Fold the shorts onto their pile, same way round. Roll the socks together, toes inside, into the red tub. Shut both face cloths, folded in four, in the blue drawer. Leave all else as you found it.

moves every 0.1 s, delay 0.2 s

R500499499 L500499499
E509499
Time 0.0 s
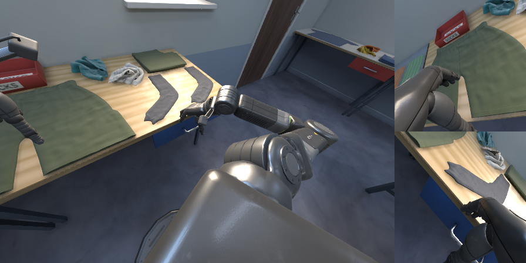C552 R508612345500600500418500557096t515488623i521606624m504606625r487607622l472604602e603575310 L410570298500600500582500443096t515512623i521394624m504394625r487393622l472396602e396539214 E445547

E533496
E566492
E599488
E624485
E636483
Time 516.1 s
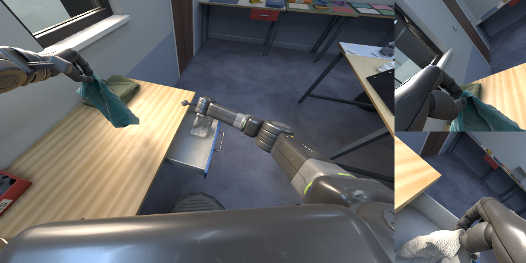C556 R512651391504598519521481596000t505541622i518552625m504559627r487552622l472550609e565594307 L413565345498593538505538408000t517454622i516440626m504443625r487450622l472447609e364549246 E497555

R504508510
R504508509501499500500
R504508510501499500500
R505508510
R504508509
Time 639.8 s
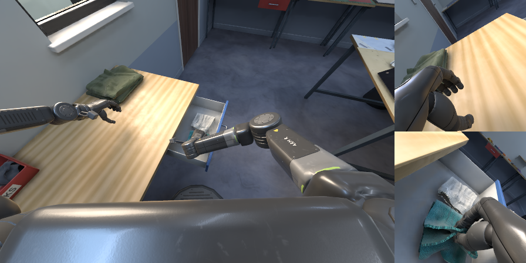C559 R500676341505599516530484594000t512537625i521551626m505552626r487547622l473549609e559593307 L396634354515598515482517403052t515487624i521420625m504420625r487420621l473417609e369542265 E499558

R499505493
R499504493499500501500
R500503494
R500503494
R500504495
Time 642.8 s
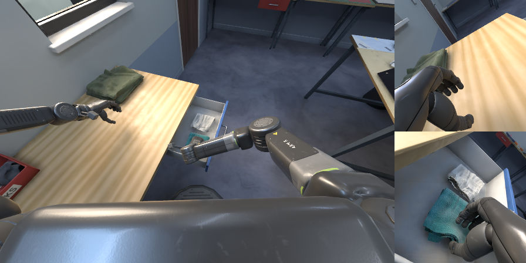C559 R498680330501600504530495595038t515521624i521573625m504574625r487574622l472576609e559596305 L396634354515598515482517403052t515487624i521420625m504420625r487420621l473417609e369543265 E499558

R501482500
R501481500t500498500i500502500m500502500r500502500l500502500
R501480499502498500500
R503479498504496499500i500501500m500501500r500501500l500501500
R505476497506495498500e505488507
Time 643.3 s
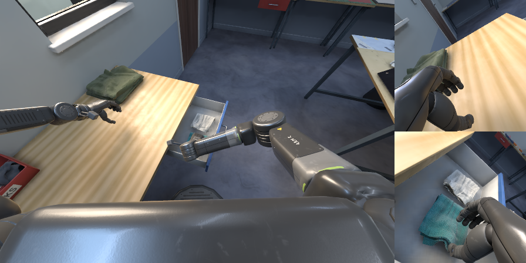C559 R498672331501600505530495595045t515517624i521577625m504577625r487578621l473580609e561592308 L396634354515598515482517403052t515487624i521420625m504420625r487420621l473417609e369543265 E499558

R505474495506495498500e505486507
R506472495506495499500e506486507
R507472495506496499500e507487506
R505482496504498499500
R502492498
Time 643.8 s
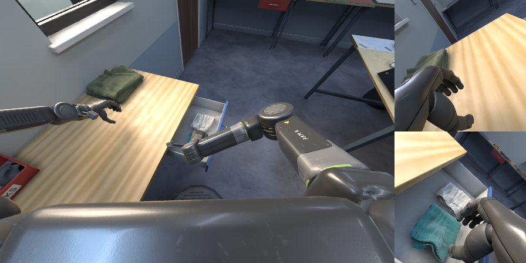C559 R500659329503599515521485597046t515516624i521578625m504578625r487578621l473580609e565585311 L396634354515598515482517403052t515487624i521420625m504420625r487420621l473417609e369543265 E499558

hold
hold
R498506501499500500500t500506500i500494500m500494500r500494500l500494500
R495514502498500501500t500512500i500489500m500488500r500489500l500489500
R494517503498500501500t500512500i500488500m500488500r500488500l500488500
R495516503498501501500l500493500
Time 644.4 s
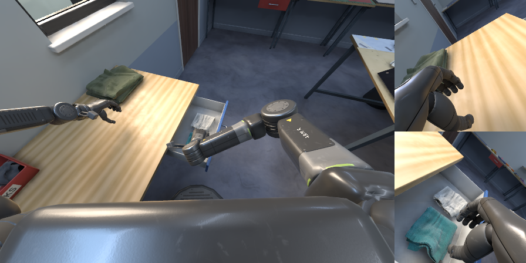C559 R500657329503599516520483597041t515519624i521575625m504575626r487575622l473577609e565585311 L396634354515598515482517403052t515487624i521420625m504420625r487420621l473417609e369543265 E499558

R495516503498501500500t501508498i500495499m500497499r500494500l500494500
R495516502497501500500t500501500i500498500m500498500r500498500l500498500e491506497
R496514502498501501500t500502500i500498500m500499500r500498500l500497500e491504498
R496514502498501501500t501512497i500493498m500496499r500499500l500499500
R497513501498501501500t500500501i500498500m500498500
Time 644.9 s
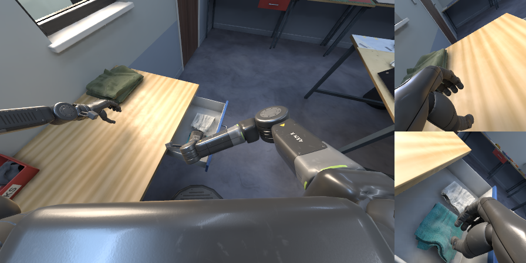C559 R497665331503599512521487597018t515531623i521564625m504565625r487564622l473566609e562588310 L396634354515598515482517403052t515487624i521420625m504420625r487420621l473417609e369543265 E499558

R497512501498501501500t500504499i500498499m500498499
R499511501498500501500t501509497i500495499m500496499
R500511501498500501500t500497501i500502501m500500501
R500510500m500501501
R501510499499501500500
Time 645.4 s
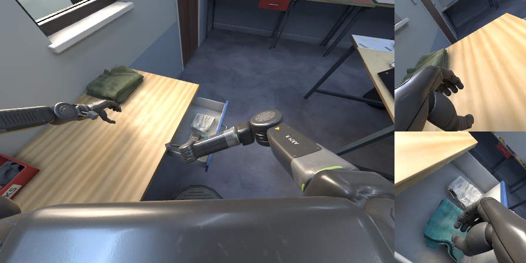C559 R495673332502600509523491597008t516537623i521559624m504561624r487563622l473565609e559591308 L396634354515598515482517403052t515487624i521420625m504420625r487420621l473417609e369543265 E499558

R501510499
R501509500500500500500
R500509499
R501509499e495503498
R501509499e495503499
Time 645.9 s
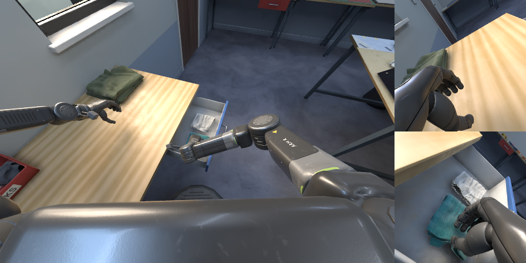C559 R495678332502600507523493597015t515532625i521562626m504562625r487563622l473565609e558594306 L396634354515598515482517403052t515487624i521420625m504420625r487420621l473417609e369543265 E499558

R501508500e495503498
R501508499
R501506500
R501506500
R501505499
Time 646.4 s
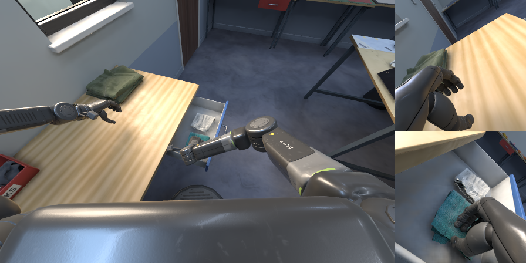C559 R495683332502600507523493597015t515532625i521562626m504562625r487563622l473565609e557596305 L396634354515598515482517403052t515487624i521420625m504420625r487420621l473417609e369543265 E499558

R501504499
hold
Rm500502501
hold
hold
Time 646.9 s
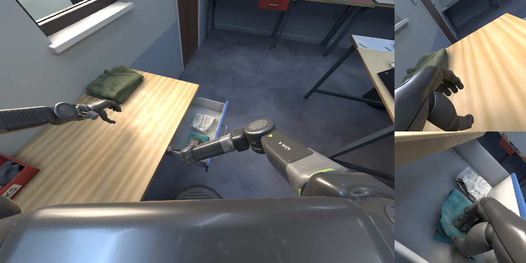C559 R495685332502600507523492597015t515532625i521562625m504561625r487563622l473565609e556597304 L396634355515598515482517403052t515487624i521420625m504420625r487420621l473417609e369543266 E499558

hold
R501500499t500500499
R501497499m500503501
R501493499
R501490499i500500499
R501487500t500500501
R501484500t500499500i500499499r500498500l500498500
R501482500t500504499i500497500m500498499r500494500l500494500
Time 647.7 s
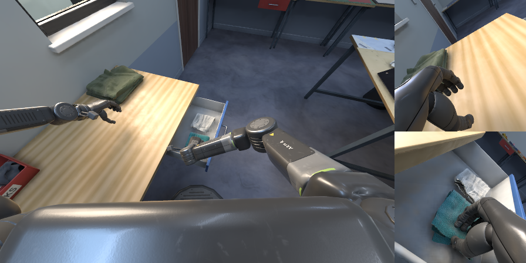C559 R495682332502600507523493597016t515532624i521562625m504563626r487563622l473565609e557596305 L396634354515598515482517403052t515487624i521420625m504420625r487420621l473417609e369543265 E499558

R500483499t501506498i500496500e502490507
R501484499501499500500t500502499i500499500m500500499r500499500l500499500
R503483498502498499500t500494500i500506500m500505500r500508500l500508500
R505482498503497499500t499488502i500511501m500508501r500512500
R506480498503497500500l500509500
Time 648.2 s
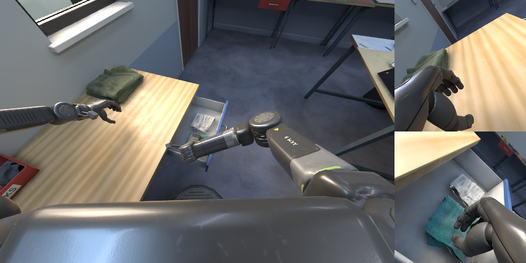C559 R495674332502600508522492597011t516535623i521559625m504563625r487558622l473560609e559592308 L396634354515598515482517403052t515487624i521420625m504420625r487420621l473417609e369543265 E499558

R508480496503497500500r500506500l500506500
R510479496503497500500m500501500e510487506
R510478496503497499500
R511477496503497499500
R512476495503497499500
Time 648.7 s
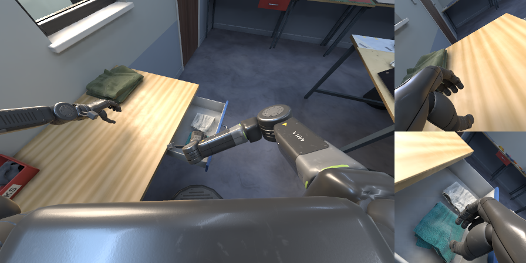C559 R499664331502599513517487598031t515524625i521570626m504570626r487570622l473572609e564587310 L396634354515598515482517403052t515487624i521420625m504420625r487420621l473417609e369543265 E499558

R513477496503497500500
R509484497
hold
hold
hold
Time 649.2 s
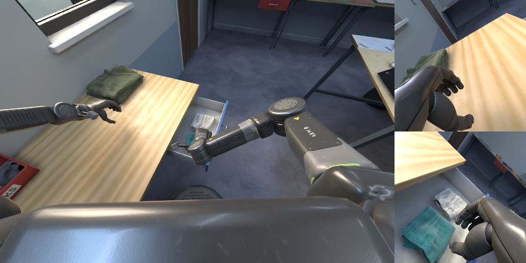C559 R503654329502598518513482598031t515524625i521570626m504570625r487571622l473572609e571581312 L396634354515598515482517403052t515487624i521420625m504420625r487420621l473417609e369543265 E499558

hold
R508494502501493500500t500501500i500499500m500499500r500499500l500499500e510488503
R515488504502486500500e523478503
R519486505503483501500e531475501
R519488505503482501500e532476498
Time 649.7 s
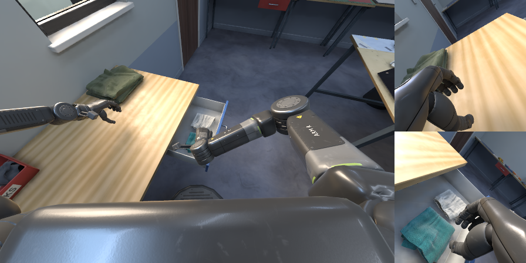C559 R506652330500598519504481598030t515524625i521569626m504569625r487570622l473571609e576577313 L396634354515598515482517403052t515487624i521420625m504420625r487420621l473417609e369543265 E499558

R519490505503482501500e532478495
R519491506503483500500e537485489
R520494505503483500500e540492483
R520496506503482501500e542494479
R520497506503482501500e541496476
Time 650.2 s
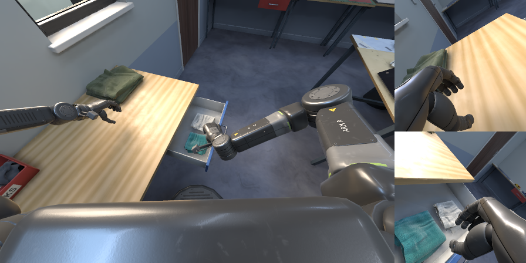C559 R514648333494597523477476594029t515524625i521569626m504569625r487570622l473571609e589568310 L395634354515598515482517403052t515487624i521420625m504420625r487420621l473417609e369543265 E499558

R521498506503483501500t500501500r500499500e537496475
R521499506503483502500
R521501506502483503500
R521504506502483503500
R521506507502483503500
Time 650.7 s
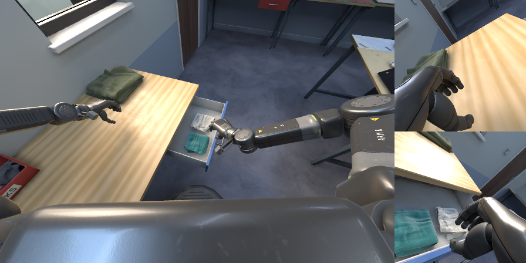C559 R523647337485596525449471581029t515525625i521569626m504569625r487569622l473571609e608566299 L395634354515598515482517403052t515487624i521420625m504420625r487420621l473417609e368543265 E499558

R521509507502483503500
R520511506502483502500
R519512505501485502500
R517512505501486502500
R519514505501486502500
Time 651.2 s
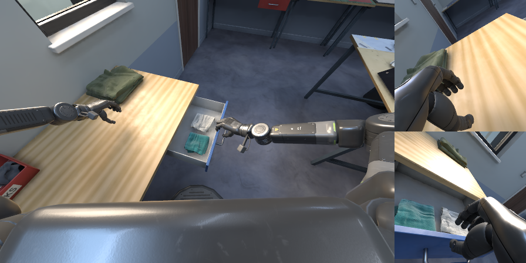C559 R533652340474594522429466561028t515525625i521569626m504569625r487569622l473571609e618568287 L395634354515598515482517403052t515487624i521420625m504420625r487420621l473417609e368543265 E499558

R522518506502485501500
R524520507502484502500
R522521508502483503500
R518518507502486503500
R510510504501492502500
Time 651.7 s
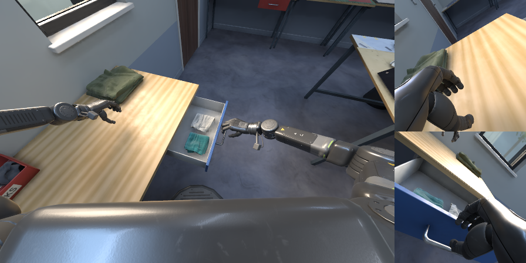C559 R544661344467593516416463540028t515525625i521569626m504569625r487569622l473571609e619586274 L395634354515598515482517403052t515487624i521420625m504420625r487420621l473417609e368543265 E499558

hold
hold
hold
R496506501i500499500m500499500l500499500
R492513504
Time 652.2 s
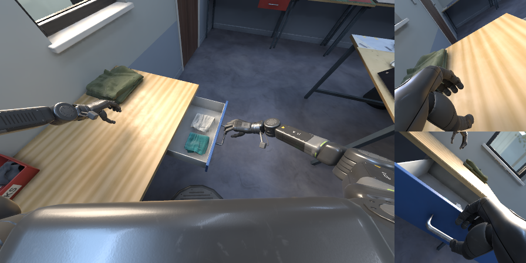C559 R547665345463592513413461531028t515525625i521569626m504569625r487569622l473571609e615592274 L395634354515598515482517403052t515487624i521420625m504420625r487420621l473417609e368543265 E499558

R490516504
R492515504
R493514503
R494512503t500501500m500499500r500499500
R496512502
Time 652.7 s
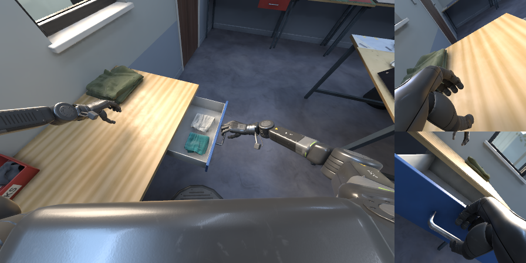C559 R543672347463592513413461531027t515525625i521568626m504568625r487569622l473570609e611596276 L395634354515598515482517403052t515487624i521420625m504420625r487420621l473417609e368543265 E499558

R497512501
R496512500
R495512500m500502500
R495510500
R495509501
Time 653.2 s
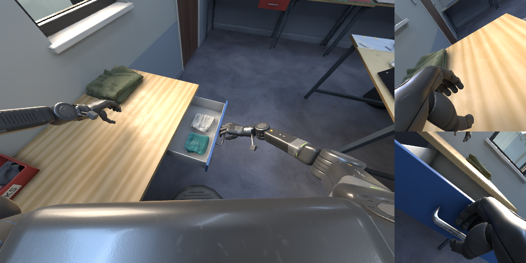C559 R542678348463592513414460531025t515526625i521568626m504565625r487568622l473570609e605600278 L395634354515598515482517403052t515487624i521420625m504420625r487420621l473417609e368543265 E499558

R494507501m500504501
R494505501t500504500i500496500m500499501r500497500l500497500
Rt500506500i500494500m500496501r500495500l500495500
Rt500506500i500494500m500495500r500495500l500495500
Rt500506500i500494500m500495500r500495500l500495500
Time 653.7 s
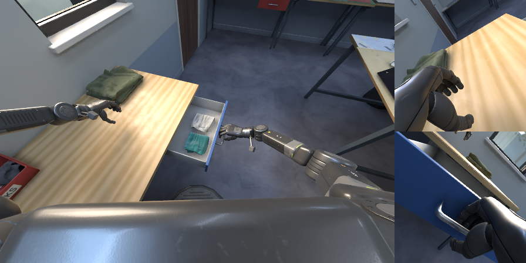C559 R541681348462591514414459531022t515528625i521566626m504563625r487566622l473569609e602603278 L395634355515598515482517403052t515487624i521420625m504420625r487420621l473417609e368543266 E499558

Rt500506500i500494500m500495500r500495500l500494500
Rt500505500i500494500m500496501r500495500l500494500
R499500499t500506499i500494499m500496500r500495500l500494500
Rt500506500i500493500m500496500r500495500l500494500
Rt500505500r500495500l500494500
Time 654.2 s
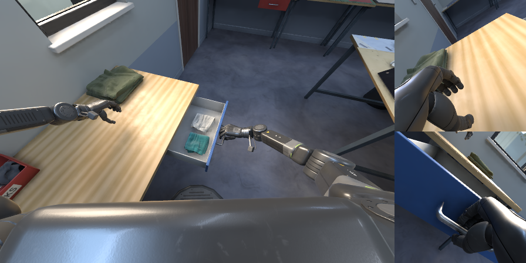C559 R540682348463592513414460531003t515537625i521557626m504554625r487558622l473560609e602603278 L395634354515598515482517403052t515487624i521420625m504420625r487420621l473417609e368543265 E499558

Rt500503500i500497500m499500500r500495500
Rt501513495i499493497m500497499r500492500l500498499
Rt503526488i499486493m500494497l501497499
Rt505534481i498481490m501491495l501497499
hold
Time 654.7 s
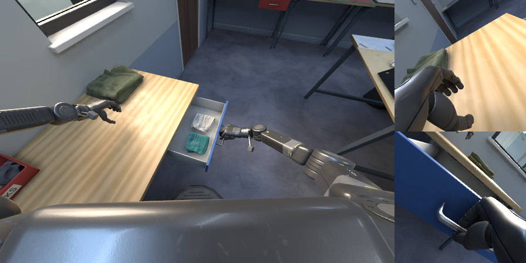C559 R540682348463592513413461531000t515541625i521552626m504550625r487550622l472555610e602603279 L395634354515598515482517403052t515487624i521420625m504420625r487420621l473417609e368543265 E499558

Rt504530484i497482491m501492496l501495498
Rl502495498
R500495501i497481491
Rt505528485
hold
R501495501
hold
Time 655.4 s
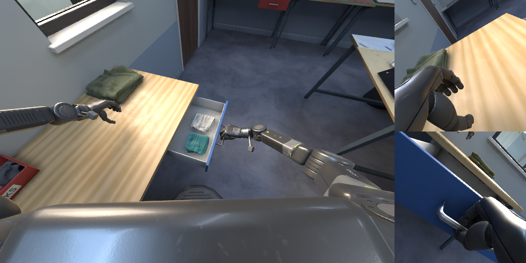C559 R540682348463592513413461530000t515544623i521551625m504546624r487547622l472556610e602603279 L395634354515598515482517403052t515487624i521420625m504420625r487420621l473417609e368543265 E499558

hold
R499495502
R497495502
R495495503
R493495503l501496499
R491495504i499482491
R488495505
R485495506t505532483m501495497l500498499
R483495507
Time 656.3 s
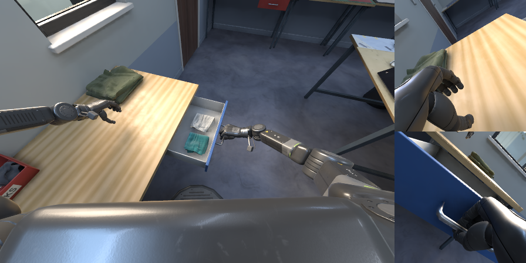C559 R539682348463592513413461531000t515543623i520550625m504546623r487547622l473555609e601603279 L395634354515598515482517403052t515487624i521420625m504420625r487420621l473417609e368543265 E499558

R482495507
R480495507
R478495508
R477495509
R476495509
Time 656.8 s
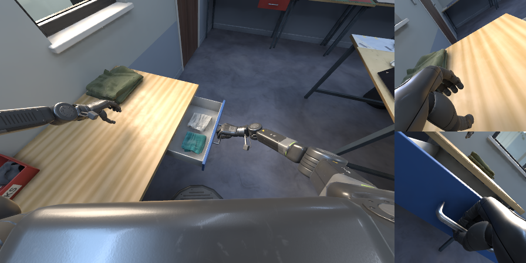C559 R534682350463592513413461531000t515543623i520550625m505546623r487547622l472555609e598604281 L395634354515598515482517403052t515487624i521420625m504420625r487420621l473417609e368543265 E499558

R475495509
R474495510
R473495510
R473495510
R472495510
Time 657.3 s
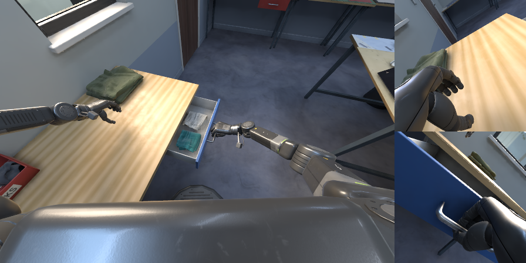C559 R525682353463592513413461531000t515543623i520550625m505546623r487547622l472555609e592605285 L395634354515598515482517403052t515487624i521420625m504420625r487420621l473417609e368543265 E499558

R472495510
R471495511
R471495511
R471495511
R473495510
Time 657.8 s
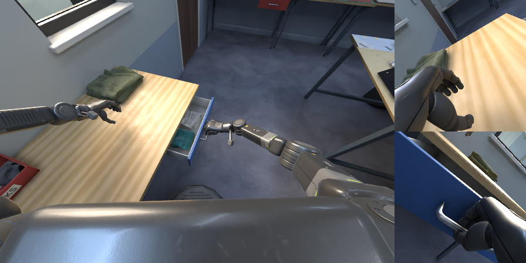C559 R515682357463592513413461531000t515543623i520550625m505546623r487547622l472555609e584606289 L395634354515598515482517403052t515487624i521420625m504420625r487420621l473417609e368543265 E499558

R473495510
R473495510
R474495510
R475495509
R476495509
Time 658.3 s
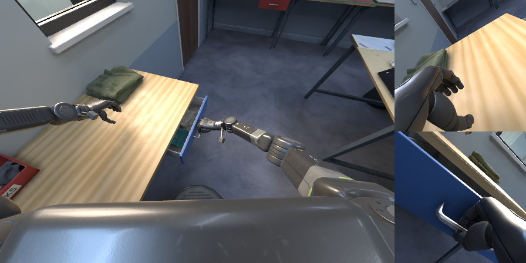C559 R504682361463592513413461531000t515543623i520550625m505546623r487547622l473555609e575606293 L395634354515598515482517403052t515487624i521420625m504420625r487420621l473417609e368543265 E499558

R477495509
R478495508
R480495507
R482495506
R484495506
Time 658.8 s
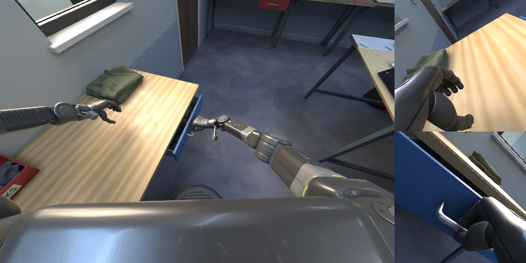C559 R495682364463592513413461531000t515543623i520550625m505546623r487547622l473555609e565606296 L395634354515598515482517403052t515487624i521420625m504420625r487420621l473417609e368543265 E499558

R484494506
R485494505
R486494505
R487495505
R487495505
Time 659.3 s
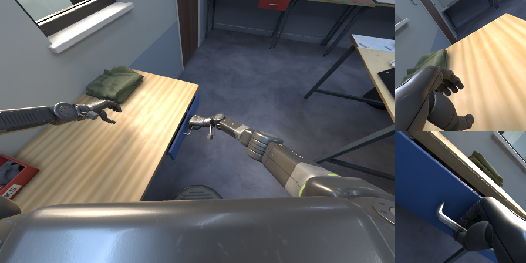C559 R490682366463592513413461531000t515543623i520550625m505546623r487547622l473555609e558605298 L395634354515598515482517403052t515487624i521420625m504420625r487420621l473417609e368543265 E499558

R487494505
R488494504
hold
hold
hold
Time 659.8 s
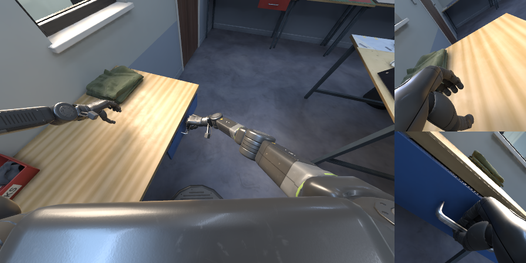C559 R486682367463592513413461531000t515543623i520550625m505546623r487547622l473555609e551604299 L395634354515598515482517403052t515487624i521420625m504420625r487420621l473417609e368543265 E499558

R492495503
R491495503
R489494504
R490494504
R491494503
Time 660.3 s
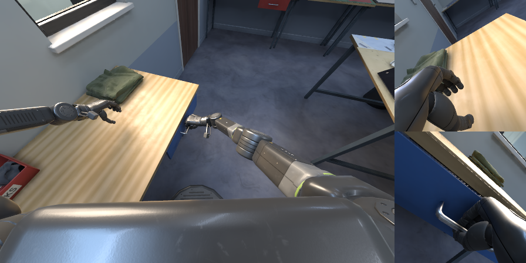C559 R485682368463592513413461531000t515543623i520550625m505546623r487547622l473555609e548603299 L395634354515598515482517403052t515487624i521420625m504420625r487420621l473417609e368543265 E499558

hold
hold
hold
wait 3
Re497494505
hold
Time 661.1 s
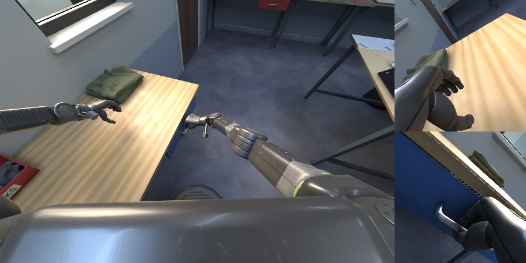C559 R484682368463592513413461531000t515543623i520550625m505545623r487547622l473555609e545602299 L395634354515598515482517403052t515487624i521420625m504420625r487420621l473417609e368543265 E499558

R495495502
R494495502
R492494502
R491494502
R491493501e496497502
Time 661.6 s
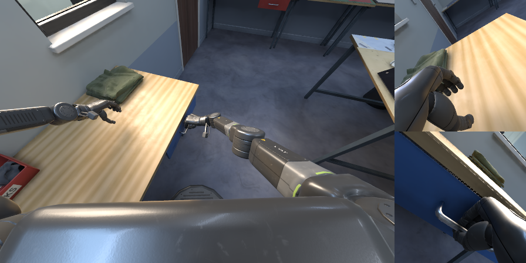C559 R484682369463592513413461531000t515543623i520550625m505545623r487547622l473554609e542601300 L395634354515598515482517403052t515487624i521420625m504420625r487420621l473417609e368543265 E499558

R491493501e499497502
Re498497502
hold
hold
R489494502500501500500e497497502
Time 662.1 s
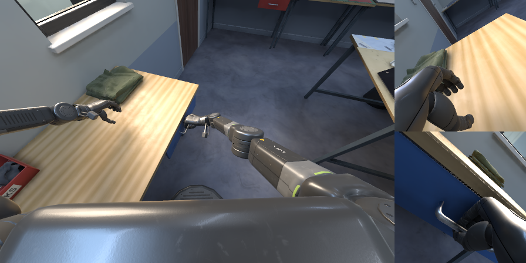C559 R483682368463592514413461531000t515542624i520550625m505545623r487547622l473554609e542601300 L395634354515598515482517403052t515487624i521420625m504420625r487420621l473417609e368543265 E499558

R488494503500502500500e500498502
R486493502500502500500e503498502
R485492502499503500500e505499502
R484490501499503500500e506498502
R484490500500503501500e505498502
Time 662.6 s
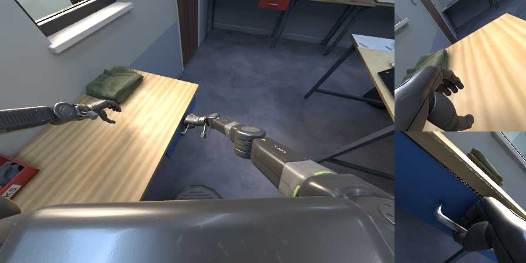C559 R483683369464592515414461534000t515541624i520549625m505545623r487547622l473553609e544601300 L395634354515598515482517403052t515487624i521420625m504420625r487420621l473417609e368543265 E499558

R482489500500502501500e501497503
R481489500499502500500e499496503
Re496496503
hold
hold
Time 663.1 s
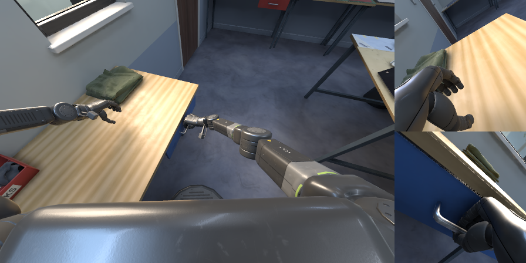C559 R482683369465592517417461539000t515540624i520548624m505543622r487547622l473553609e549602300 L395634354515598515482517403052t515487624i521420625m504420625r487420621l473417609e367543265 E499558

R484489499499498500500t506538480i499484492m500497498
R487489498499497500500t506540479i499483491
R488489498499496500500t506540478m500496497
R490490498
R490489498500497500500
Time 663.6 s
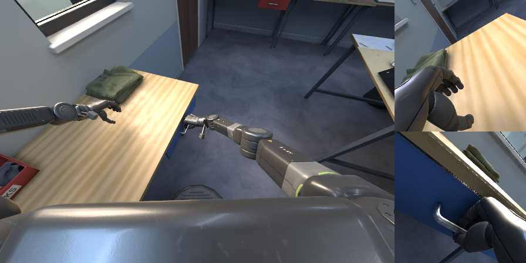C559 R483683369464592517416461538000t514540624i521547624m505544623r487547622l472553609e550602299 L395634354515598514482517403052t515487624i521420625m504420625r487420621l473417609e368543265 E499558

R491489498500496500500t506538479
Rt505530486i499489494m500500499r500503500l500501500
R491490499t502511496i500500499m500507502r500507500l500503500
Rt501498500i500509501m499509502r500511501
Rt501496500m500511502r500508500l500505501
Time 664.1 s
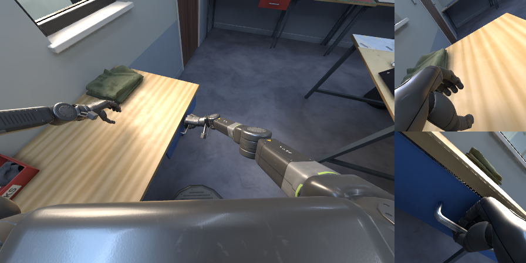C559 R483683368464592515415461535000t514540624i520548624m504545622r487548622l472554609e550602299 L395634354515598514482517403052t515487624i521420625m504420625r487420621l473417609e368543264 E499558

Rt500497501m500513503
R492494498m500516505
Rt500501500m500519506l500501500
Rt500500499i500502500m500521505r500502500l500502500
Rt500499499i500503500m500523505r500503500l500503500
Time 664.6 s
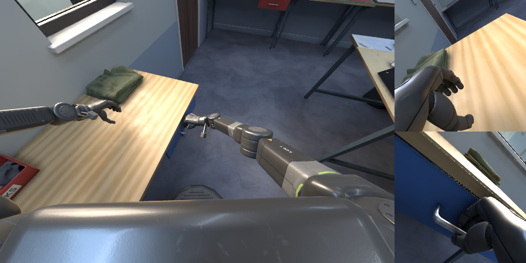C559 R483681369463592516416460536001t515535625i521556625m505546621r487557622l472559610e550602301 L395634354515598515482517403052t515487624i521420625m504420625r487420621l473417609e368543265 E499558

Rm499526505
R489494498m499527505
Rt500498500i500503500m499529504r500502500l500502500
Rt500497500m499529503r500502500l500502500
Rm499529503r500502500
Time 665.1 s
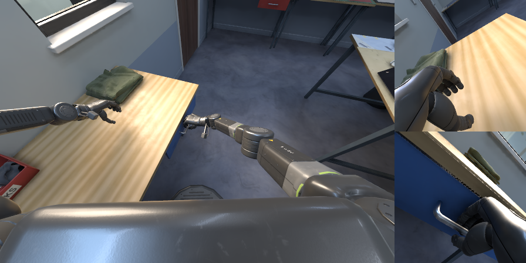C559 R484682369463592516416460536007t515534624i521559625m505555623r487560622l472562610e551602300 L395634354515598515482517403052t515487624i521420625m504420625r487420621l473417609e368543265 E499558

R486492499t500499500m499528503
Rt500497500i500503500m499529502r500503500l500503499
hold
Rt500497500i500503500m499527501r500503500l500504499
Rt500497500i500503500m498527501r500503500l500504500
